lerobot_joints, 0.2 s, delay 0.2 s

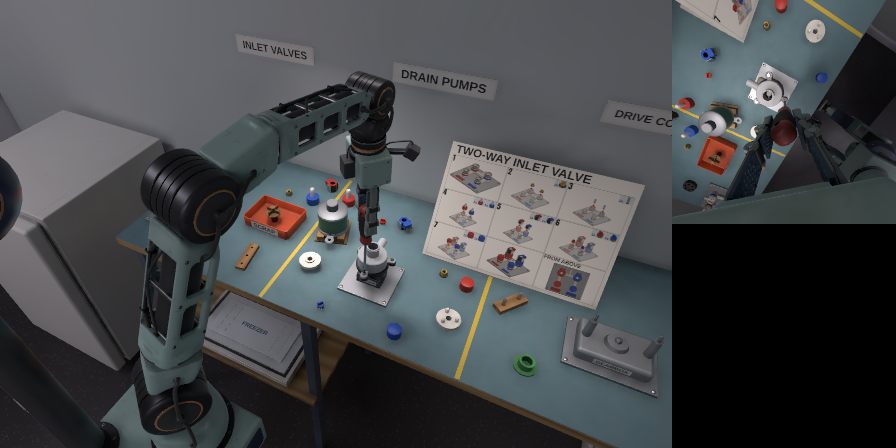R joints 36 14 23 84 -6 82 -146, 482 -140 244, 2 -1 -100, -73 -68 -1, 33. Torso joints 296. Base. Camera -159 -410 868, 65 35 -68, 45 -89 -2
{"j1.pos": 35.7, "j2.pos": 14.3, "j3.pos": 23.0, "j4.pos": 83.8, "j5.pos": -5.6, "j6.pos": 81.8, "j7.pos": -145.6, "grip.pos": 24, "t1.pos": 296.3, "forward.pos": 0.0, "left.pos": 0.0, "turn_left.pos": 0.0}

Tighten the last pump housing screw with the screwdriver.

{"j1.pos": 29.6, "j2.pos": 13.8, "j3.pos": 16.0, "j4.pos": 84.1, "j5.pos": -4.8, "j6.pos": 81.9, "j7.pos": -94.0, "grip.pos": 0, "t1.pos": 296.1, "forward.pos": -0.1, "left.pos": -0.1, "turn_left.pos": 0.0}
